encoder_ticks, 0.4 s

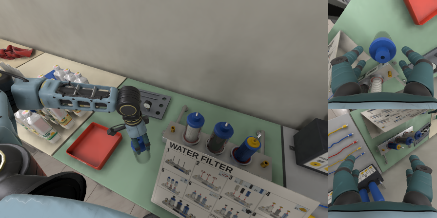R joints 35 106 -21 94 -47 96 115, 374 -436 1254, 12 47 -88, 34 81 48, 112, tips 19 -66 131, 19 66 131, -19 66 131, -19 -66 131. L joints 77 72 -99 130 73 -76 -69, 348 246 970, 0 0 -100, 64 77 0, 81, tips 19 49 131, 19 -49 131, -19 -49 131, -19 49 131. Torso joints 810. Base. Head 25 50. Camera 122 32 1507, 58 27 -76, 42 -91 0
2450,3253,1810,3120,1509,3143,3360,112,19,-66,131,19,66,131,-19,66,131,-19,-66,131,2924,2870,923,3529,2877,1178,1257,81,19,49,131,19,-49,131,-19,-49,131,-19,49,131,810,0,0,2048,2332,2614

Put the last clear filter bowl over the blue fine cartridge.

2451,3254,1807,3121,1510,3141,3358,112,19,-66,131,19,66,131,-19,66,131,-19,-66,131,2885,2838,877,3482,2816,1241,1267,82,19,49,131,19,-49,131,-19,-49,131,-19,49,131,811,0,0,2048,2330,2615
